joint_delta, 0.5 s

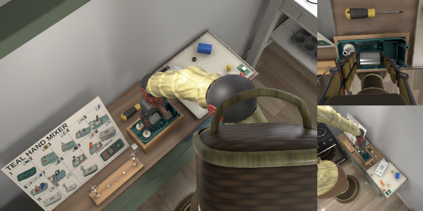R joints -23 5 36 103 0 35 1, 473 187 151, 1 0 -100, 37 -93 0, 65. Torso joints 312. Base. Camera -38 339 1439, 39 -13 -91, -33 -94 -1

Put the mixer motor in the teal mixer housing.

R503501501500500497495492 B500500500
